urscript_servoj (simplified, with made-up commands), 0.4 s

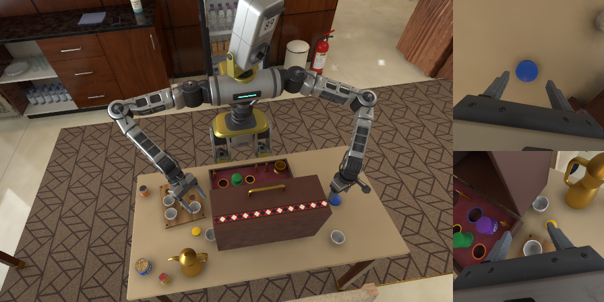R joints 86 85 -114 122 -101 28 -8, 400 -271 131, 46 44 -77, 70 -72 0, 74. L joints 70 64 -91 94 -101 72 52, 434 351 68, 1 1 -100, 33 -95 0, 76. Torso joints 448. Base. Camera 950 -186 1105, -64 6 -77, 16 99 -5
right: servoj([1.4960, 1.4903, -1.9835, 2.1310, -1.7560, 0.4811, -0.1381])
right: rq_move(84)
left: servoj([1.2160, 1.1093, -1.5825, 1.6443, -1.7710, 1.2484, 0.9017])
left: rq_move(80)
set_torso([0.448])
set_base([0.000, 0.000, 0.0000])

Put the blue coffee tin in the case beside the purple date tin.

right: servoj([1.5185, 1.4239, -1.9678, 1.9136, -1.7743, 0.5500, 0.0571])
left: servoj([1.2024, 1.0992, -1.5839, 1.6173, -1.7607, 1.2420, 0.9017])
set_base([0.000, 0.000, 0.0001])
